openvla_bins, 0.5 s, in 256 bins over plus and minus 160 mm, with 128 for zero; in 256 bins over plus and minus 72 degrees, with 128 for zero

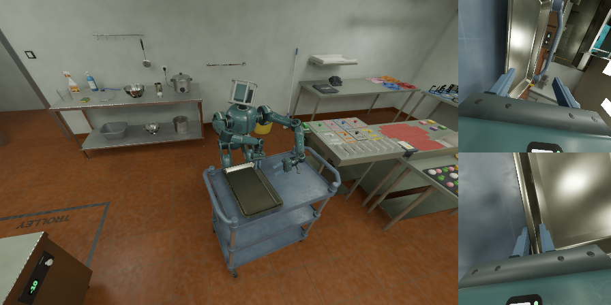R 226 123 1449, -3 99 14, -91 3 -42, 20. L 328 130 1287, -89 45 -3, -30 -64 -70, 77. Base. Camera 1882, 3 -76 -64

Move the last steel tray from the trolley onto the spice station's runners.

118 90 91 137 144 110 1 128 128 128 128 128 128 178 128 128 128
